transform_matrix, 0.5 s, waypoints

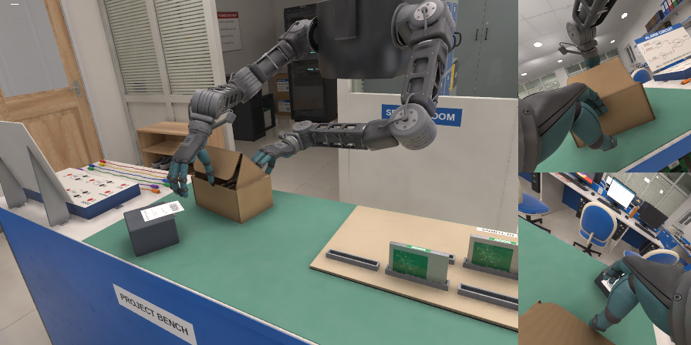R 717 -23 120, -2 6 -100, 98 19 -1, 80, tips 15 -1 124, 21 94 125, 4 94 125, -13 95 121. L 487 -60 60, 59 -15 -79, -80 -16 -57, 50, tips 15 -14 125, 21 -79 126, 4 -79 125, -13 -80 122. Base. Camera 1102 745 465, -57 -74 -36, -76 64 -10
right matrix: -0.185 0.983 -0.018 0.717 0.981 0.186 0.056 -0.023 0.059 -0.007 -0.998 0.120; gripper: 0.080; thumb: 0.015 -0.001 0.124; index: 0.021 0.094 0.125; middle: 0.004 0.094 0.125; ring: -0.013 0.095 0.121
left matrix: 0.042 -0.803 0.595 0.487 -0.975 -0.162 -0.150 -0.060 0.217 -0.574 -0.790 0.060; gripper: 0.050; thumb: 0.015 -0.014 0.125; index: 0.021 -0.079 0.126; middle: 0.004 -0.079 0.125; ring: -0.013 -0.080 0.122
base: 0.000 0.000 0.000

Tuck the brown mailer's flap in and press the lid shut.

right matrix: -0.185 0.982 -0.023 0.697 0.981 0.186 0.055 -0.025 0.058 -0.013 -0.998 0.121; gripper: 0.083; thumb: 0.015 -0.003 0.124
left matrix: 0.042 -0.803 0.594 0.487 -0.975 -0.162 -0.150 -0.060 0.217 -0.573 -0.790 0.059; gripper: 0.051
